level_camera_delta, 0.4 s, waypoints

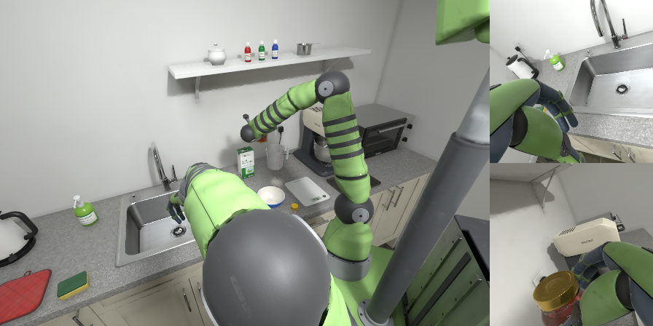R 62 500 1086, -15 56 81, 94 -17 29, 70, tips 14 -4 146, 23 82 145, 5 80 145. L -204 539 500, 0 100 0, 86 0 -51, 62, tips 15 -3 145, 23 -79 144, 6 -79 144. Camera 851, -3 54 84, 100 5 0

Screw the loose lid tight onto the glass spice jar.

R560394503501482500483t503528504i498475494m500487497 L604544591500527500501t500501500i500500500m500499500
